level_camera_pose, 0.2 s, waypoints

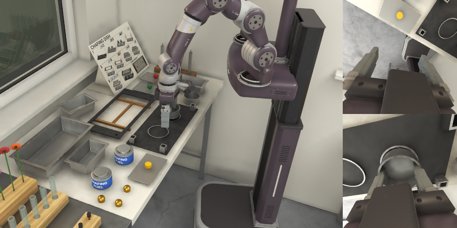R 38 1026 1588, 1 100 1, 39 -1 92, 60. L 13 815 1207, 0 100 0, 8 0 100, 94. Base. Camera 1861, 2 55 83, 100 -4 0
R510757647501600501539499592060 L503704552500600500508500600094 B500500500

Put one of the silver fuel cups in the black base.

R510761647501600501539499592064
